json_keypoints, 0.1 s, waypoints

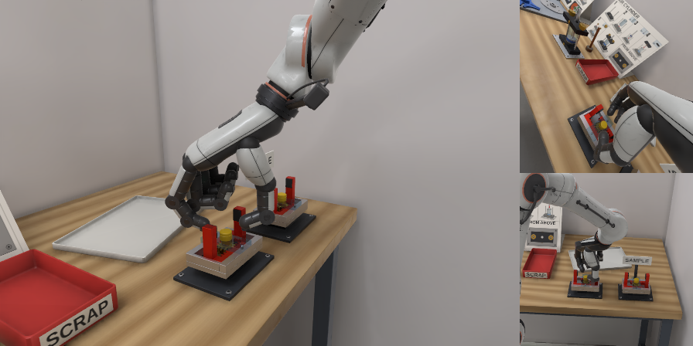R 559 -104 64, -2 -1 -100, 76 65 -3, 24, tips 23 35 155, 24 99 156, 9 62 105, -14 57 94, -30 55 85. Camera 203 238 299, 62 -73 -28, -76 -65 0
{"arm": {"points": [561.5, -101.9, 184.1, 542.0, -118.1, 64.7, 575.7, -89.1, 63.6], "thumb": [23.4, 34.7, 154.8], "index": [23.6, 98.8, 156.3], "middle": [9.2, 62.1, 105.5], "ring": [-14.1, 57.2, 93.9], "little": [-30.4, 55.4, 84.8]}}

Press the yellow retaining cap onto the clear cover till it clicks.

{"arm": {"points": [562.9, -101.7, 210.7, 543.0, -118.0, 91.4, 576.6, -88.9, 90.1], "thumb": [23.4, 34.2, 154.5], "index": [23.3, 98.8, 156.4], "middle": [9.2, 62.2, 105.6], "ring": [-14.2, 57.1, 94.1], "little": [-29.5, 55.5, 84.3]}}
